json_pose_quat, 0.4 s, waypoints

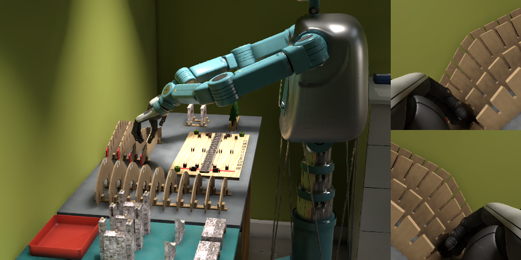R 656 -81 80, 6 0 -100, 100 4 6, 15, tips 15 33 124, 23 63 125, 6 61 125. L 650 122 74, 6 0 -100, -100 -3 -6, 16, tips 15 -31 124, 23 -62 125, 7 -63 125. Base. Camera 44 2187 817, 19 -93 -31, -98 -19 0
{"right": {"position": [0.656, -0.081, 0.080], "rotation": [0.023, 0.694, 0.719, 0.022], "gripper": 0.015, "thumb": [0.015, 0.033, 0.124], "index": [0.023, 0.063, 0.125], "middle": [0.006, 0.061, 0.125]}, "left": {"position": [0.650, 0.122, 0.074], "rotation": [0.022, -0.717, 0.696, -0.020], "gripper": 0.016, "thumb": [0.015, -0.031, 0.124], "index": [0.023, -0.062, 0.125], "middle": [0.007, -0.063, 0.125]}, "base": [0.000, 0.000, 0.000]}

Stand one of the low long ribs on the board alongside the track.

{"right": {"position": [0.656, -0.081, 0.079], "thumb": [0.015, 0.032, 0.124], "index": [0.024, 0.062, 0.125], "middle": [0.006, 0.062, 0.125]}, "left": {"position": [0.650, 0.123, 0.074], "gripper": 0.014, "thumb": [0.015, -0.034, 0.124], "index": [0.023, -0.060, 0.125], "middle": [0.007, -0.061, 0.124]}}
